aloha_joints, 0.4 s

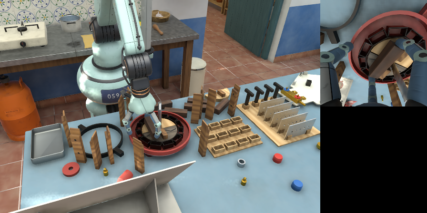R joints -1 25 110 5 37 -93, 449 24 75, 1 6 -100, 1 100 6, 103, tips 0 -56 148, 55 26 147, -55 26 147. Torso joints 280. Base. Camera 1129 -180 687, -75 29 -59, 36 93 1
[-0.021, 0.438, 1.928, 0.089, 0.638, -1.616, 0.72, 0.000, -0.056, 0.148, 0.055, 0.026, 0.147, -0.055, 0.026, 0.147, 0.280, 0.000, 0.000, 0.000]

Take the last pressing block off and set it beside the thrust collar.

[-0.009, 0.325, 1.895, 0.077, 0.782, -1.611, 0.62, 0.000, -0.056, 0.148, 0.039, 0.022, 0.147, -0.039, 0.023, 0.147, 0.280, 0.000, 0.000, 0.000]
